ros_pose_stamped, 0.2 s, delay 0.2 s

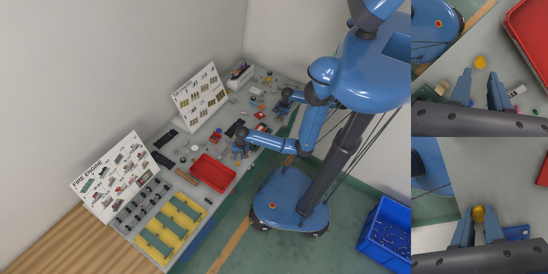R 306 -153 18, 0 0 -100, 100 0 0, 21. L 340 316 64, 0 0 -100, 77 64 0, 29. Base. Camera -78 1191 1444, 38 -50 -78, -80 -60 0
right_pose: {position: {x: 0.3060, y: -0.1533, z: 0.0176}, orientation: {x: 0.709, y: 0.706, z: -0.001, w: 0.000}}
right_gripper: {position: 0.0208}
left_pose: {position: {x: 0.3402, y: 0.3162, z: 0.0644}, orientation: {x: -0.423, y: -0.906, z: 0.001, w: 0.000}}
left_gripper: {position: 0.0290}
base: {forward: 0.0000, left: 0.0000, turn_left: 0.000}

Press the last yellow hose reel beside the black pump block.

right_pose: {position: {x: 0.3061, y: -0.1533, z: 0.0474}, orientation: {x: 0.709, y: 0.705, z: 0.000, w: 0.000}}
right_gripper: {position: 0.0000}
left_pose: {position: {x: 0.3402, y: 0.3162, z: 0.0643}, orientation: {x: -0.423, y: -0.906, z: 0.001, w: 0.000}}
base: {forward: 0.0000, left: -0.0001, turn_left: 0.000}
